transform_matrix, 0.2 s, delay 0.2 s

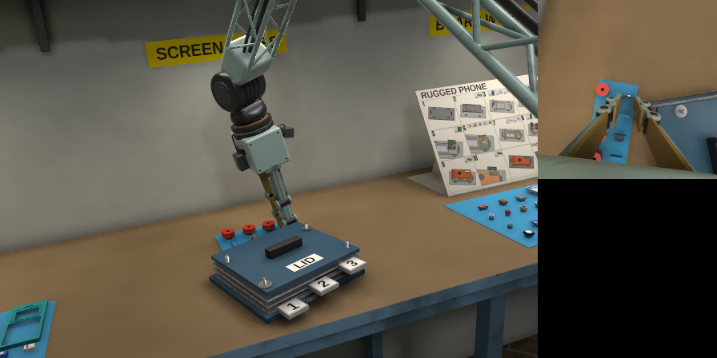R 108 -843 832, -24 0 -97, -2 100 0, 31. Base. Camera 442 106 1277, -29 -91 -31, -94 33 -9
matrix: -0.970 -0.019 -0.242 0.108 -0.018 1.000 -0.004 -0.843 0.242 0.001 -0.970 0.832; gripper: 0.031
base: 0.000 0.000 0.000

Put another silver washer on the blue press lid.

matrix: -0.970 -0.019 -0.242 0.108 -0.019 1.000 -0.006 -0.842 0.242 -0.001 -0.970 0.832; gripper: 0.019
